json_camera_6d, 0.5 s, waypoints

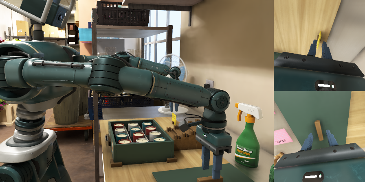R 215 230 676, 0 99 16, -24 -16 96, 45. L 207 103 1300, 0 99 16, 98 -3 18, 19. Base. Camera 407, 1 -99 -16
{"right": {"position": [0.215, 0.230, 0.676], "rotation": [-0.970, 0.035, -0.239, -0.241, -0.159, 0.957], "gripper": 0.045}, "left": {"position": [0.207, 0.103, 1.300], "rotation": [-0.185, -0.162, 0.969, 0.983, -0.027, 0.183], "gripper": 0.019}, "base": [0.000, 0.000, 0.000]}

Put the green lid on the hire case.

{"right": {"position": [0.215, 0.262, 0.681], "rotation": [-0.970, 0.034, -0.239, -0.241, -0.159, 0.957], "gripper": 0.045}, "left": {"position": [0.207, 0.102, 1.300], "rotation": [-0.185, -0.163, 0.969, 0.983, -0.027, 0.183], "gripper": 0.019}, "base": [0.000, 0.000, 0.000]}
